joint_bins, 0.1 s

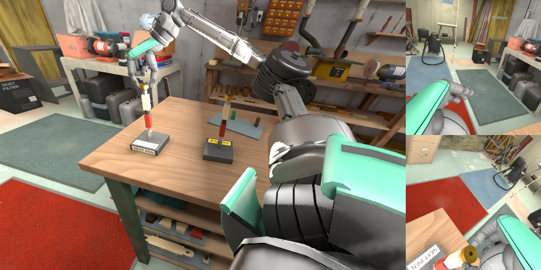R joints 131 61 -106 71 121 -78 -34, 558 -355 1165, -1 -1 -100, 70 72 -2, 12, tips 15 28 124, 15 67 126, 7 43 71, -10 40 63, -21 39 57. L joints 86 47 -42 134 55 -91 108, 448 54 1235, 38 -65 -66, -91 -38 -15, 96, tips 15 12 123, 21 -106 124, 4 -106 125, -13 -107 122, -28 -104 102. Torso joints 249. Base. Head -52 30. Camera 109 -72 1320, 47 -68 -56, -78 -62 9

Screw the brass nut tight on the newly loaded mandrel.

136 132 123 146 99 133 183 0 128 128 128 128 128 128 128 128 128 128 128 128 128 128 127 128 128 128 128 128 128 128 255 128 128 128 128 128 128 128 128 128 128 128 128 128 128 128 128 128 128 128 128 128
